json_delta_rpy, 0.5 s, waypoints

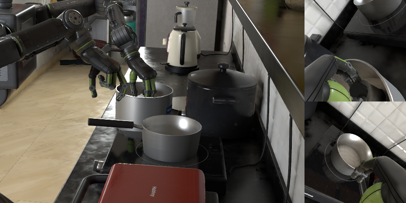R 398 -325 218, 0 0 -100, 98 -18 0, 56, tips 15 11 124, 24 83 126, 7 82 126, -10 40 66, -22 39 60. L 491 -30 121, 1 0 -100, -79 61 -1, 23, tips 17 -27 124, 23 -66 125, 6 -65 124, -10 -40 61, -21 -40 55. Base. Camera 513 -1697 635, 1 95 -30, 100 0 4

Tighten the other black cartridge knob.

{"right": {"position": {"x": 0.2, "y": -0.5, "z": -0.3}, "thumb": {"thumb_x": -0.2, "thumb_y": -0.7, "thumb_z": 0.0}, "index": {"index_x": 0.0, "index_y": 0.1, "index_z": 0.0}, "middle": {"middle_x": 0.0, "middle_y": -0.2, "middle_z": 0.0}, "ring": {"ring_x": 0.0, "ring_y": 0.0, "ring_z": -0.4}, "little": {"little_x": 0.7, "little_y": -0.2, "little_z": -0.4}}, "left": {"position": {"x": 0.8, "y": -1.0, "z": -1.1}, "rotation": {"roll": 0.2, "pitch": 0.3, "yaw": -24.3}, "grip": 0.09, "thumb": {"thumb_x": -0.5, "thumb_y": -19.1, "thumb_z": -6.0}, "index": {"index_x": -1.0, "index_y": 8.8, "index_z": -2.0}, "middle": {"middle_x": 0.0, "middle_y": 6.1, "middle_z": -1.9}, "ring": {"ring_x": 0.1, "ring_y": -0.9, "ring_z": -4.3}, "little": {"little_x": -0.2, "little_y": -0.3, "little_z": -2.7}}, "base": {"forward": -0.1, "left": 0.1, "turn_left": 0.0}}
